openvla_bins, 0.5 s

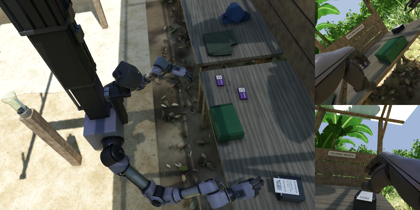R 487 369 1103, 81 -22 54, 47 -32 -83, 29, tips 15 25 125, 22 69 125, 5 69 125, -11 40 66, -27 37 60. L 193 -152 1533, 50 61 62, -81 6 59, 56, tips 15 -11 124, 24 -83 125, 5 -83 125, -14 -82 121, -36 -83 109. Base. Camera 1346, -11 -58 -81

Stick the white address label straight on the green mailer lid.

127 128 128 128 128 128 78 128 128 128 128 128 128 128 128 128 128 128 128 128 128 128 128 128 128 128 128 128 149 128 128 128 128 128 128 128 128 128 128 128 128 128 128 128 122 45 155
